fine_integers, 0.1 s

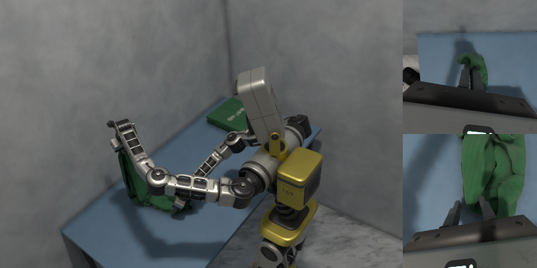R 484 202 41, 48 20 -86, 39 -92 0, 42. L 645 270 397, 45 -12 -89, -27 -96 -1, 4. Base. Camera -495 917 1404, 56 -56 -61, -77 -63 -13
48378,20243,4145,-28704,-5865,-8008,4200,64483,27044,39730,29679,-4061,7344,433,0,0,0

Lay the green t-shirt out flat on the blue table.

48410,20242,4162,-28660,-5832,-8120,3900,64462,27025,39768,29663,-4092,7346,205,2,-2,-2
